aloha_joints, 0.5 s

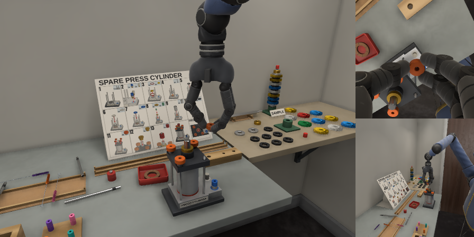R joints 150 19 -117 119 -58 47 -39, 558 7 992, 0 0 -100, -67 -75 0, 12, tips 0 -18 176, 15 17 178, -15 17 177. Torso joints 384. Base. Camera 56 308 1234, 86 -36 -36, -39 -92 -2
[2.620, 0.333, -2.042, 2.070, -1.004, 0.815, -0.674, 0.08, 0.000, -0.018, 0.176, 0.015, 0.017, 0.178, -0.015, 0.017, 0.177, 0.384, 0.000, 0.000, 0.000]

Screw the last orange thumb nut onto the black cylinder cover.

[2.580, 0.305, -1.863, 2.114, -1.046, 0.825, 0.155, 0.00, 0.000, -0.004, 0.170, 0.015, 0.005, 0.173, -0.015, 0.006, 0.173, 0.385, 0.000, 0.000, 0.000]
